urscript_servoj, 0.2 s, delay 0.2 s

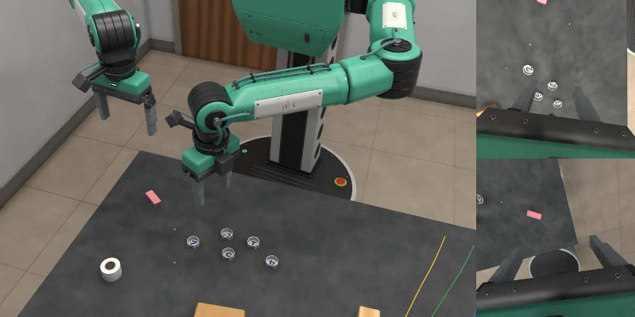R joints 96 26 -85 75 -87 98 -130, 693 -137 987, 0 0 -100, 0 -100 0, 110. L joints 93 17 -94 65 94 -88 -62, 728 84 909, 1 0 -100, -94 34 -1, 60. Torso joints 546. Camera 1351 430 1630, -68 -32 -67, -43 90 1
servoj([1.6705, 0.4463, -1.4878, 1.3140, -1.5178, 1.7142, -2.2673]) # right
rq_move(0) # right
servoj([1.6271, 0.2894, -1.6348, 1.1262, 1.6341, -1.5424, -1.0818]) # left
rq_move(116) # left
set_torso([0.546])

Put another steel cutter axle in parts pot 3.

servoj([1.6295, 0.2893, -1.6324, 1.1267, 1.6358, -1.5461, -1.0811]) # left
